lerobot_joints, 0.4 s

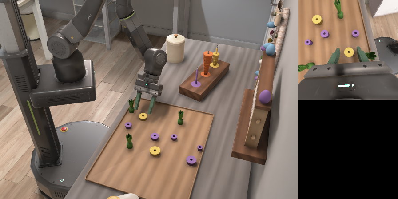R joints 24 47 107 -51 46 -35, 368 -323 60, -34 -47 -82, -81 59 0, 54. Torso joints 412. Base. Camera 229 -1293 934, 13 76 -64, 98 -18 -1
{"j1.pos": 24.4, "j2.pos": 47.3, "j3.pos": 107.1, "j4.pos": -51.1, "j5.pos": 46.5, "j6.pos": -35.3, "grip.pos": 49, "t1.pos": 412.2, "forward.pos": 0.0, "left.pos": 0.0, "turn_left.pos": 0.0}

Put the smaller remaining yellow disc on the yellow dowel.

{"j1.pos": 24.7, "j2.pos": 47.9, "j3.pos": 107.3, "j4.pos": -51.7, "j5.pos": 46.0, "j6.pos": -34.7, "grip.pos": 49, "t1.pos": 412.3, "forward.pos": -0.1, "left.pos": 0.1, "turn_left.pos": 0.0}
